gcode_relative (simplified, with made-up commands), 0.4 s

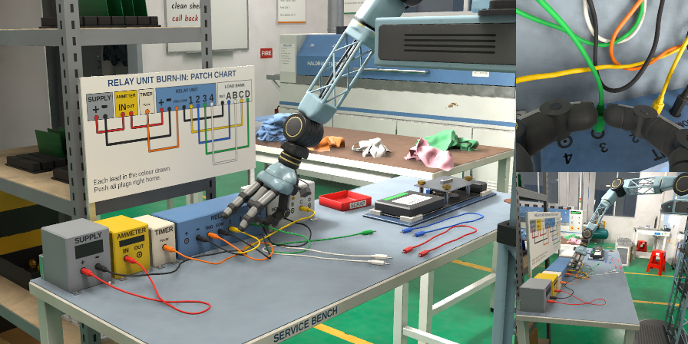R 773 16 49, 21 37 -91, -13 93 34, 4, tips 0 -16 158, 30 94 177, 0 11 161, -30 107 171. Base. Camera -629 1091 571, 78 -59 -21, -61 -79 -1

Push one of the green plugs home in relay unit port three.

G91 G1 X1.0 Y-0.1 Z0.4 A0.0 B0.0 C0.0 S0.0
M100 (thumb) 0.0 4.3 -2.2
M100 (index) 0.0 1.5 0.1
M100 (middle) 0.0 -6.1 -3.5
